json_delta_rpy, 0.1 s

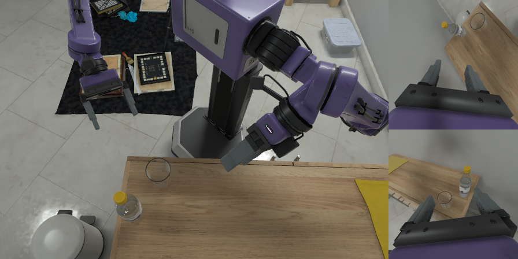R 536 79 269, 26 85 -47, 97 -23 11, 94. L 435 401 380, 63 -21 -75, -75 10 -65, 58. Camera 640 480 860, -35 -34 -87, -73 69 2

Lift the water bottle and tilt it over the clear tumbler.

{"right": {"position": {"x": 13.8, "y": 15.2, "z": -12.7}, "rotation": {"roll": 1.9, "pitch": 0.6, "yaw": -1.8}}, "left": {"position": {"x": 15.6, "y": -11.5, "z": -7.9}, "rotation": {"roll": 2.8, "pitch": 0.8, "yaw": -4.6}, "grip": 0.56}}
